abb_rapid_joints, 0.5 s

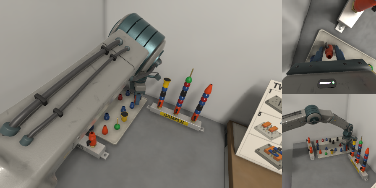R joints 14 70 26 59 -30 57 -103, 729 -30 842, 0 -1 -100, -90 -43 1, 39. Torso joints 580. Base. Camera 133 -151 1335, 79 14 -60, 27 -95 14
MoveAbsJ [14.1,69.8,25.5,58.8,-29.5,57.1,-103.4], vmax, fine, tool0;
g_MoveTo 38.6;
Set_torso [580.0];
Set_base [0.0,0.0,0.0];

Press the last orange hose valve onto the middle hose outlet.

MoveAbsJ [14.3,68.8,25.7,59.3,-29.3,57.7,-103.5], vmax, fine, tool0;
g_MoveTo 0.0;
Set_base [-0.1,0.0,0.0];
